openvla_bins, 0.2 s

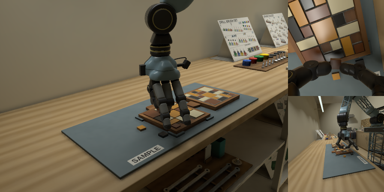R 52 43 778, 3 94 35, 34 32 -88, 14, tips 0 -21 158, 30 117 164, 0 17 161, -30 116 164. Camera 376, -3 -94 -35

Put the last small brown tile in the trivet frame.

160 127 130 126 103 119 0 128 128 128 128 127 129 128 128 128 128 128 128
